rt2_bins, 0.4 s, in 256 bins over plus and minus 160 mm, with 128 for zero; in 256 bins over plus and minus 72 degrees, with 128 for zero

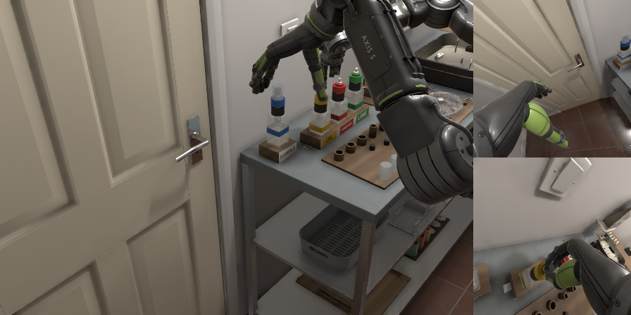R 610 -203 188, 2 -1 -100, 46 -89 2, 8, tips 16 35 124, 24 59 125, 6 59 124, -10 43 56, -22 41 51. L 461 340 442, 0 0 -100, -100 0 0, 96, tips 15 12 123, 21 -106 124, 4 -106 125, -13 -107 122, -28 -104 102. Base. Camera 117 1093 831, 45 -71 -54, -86 -51 -4

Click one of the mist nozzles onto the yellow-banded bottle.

0 129 128 136 128 128 128 255 127 129 128 128 128 128 128 128 128 128 128 128 128 128 128 129 128 128 128 128 128 0 128 128 128 128 128 128 128 128 128 128 128 128 128 128 128 128 128 128
